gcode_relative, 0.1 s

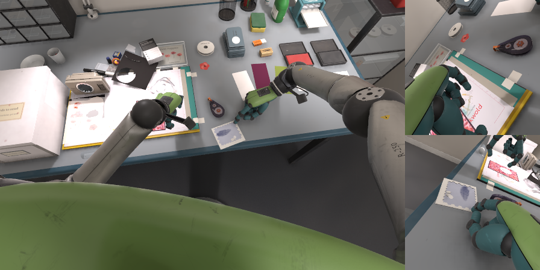R 508 -79 -14, -34 6 -94, -32 93 17, 0, tips 32 78 94, 28 110 121, 6 40 64, -10 38 59, -22 37 55. L 422 183 56, 3 2 -100, -100 5 -3, 42, tips 14 -8 117, 15 -85 118, 7 -44 74, -10 -40 66, -22 -39 59. Camera 107 14 681, 39 9 -92, 23 -97 0

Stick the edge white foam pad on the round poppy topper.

T1 G91 G1 X0.1 Y-0.3 Z-0.4
T2 G91 G1 X-0.7 Y-14.6 Z-0.7 A-0.1 B-0.3 C4.2 S41.4
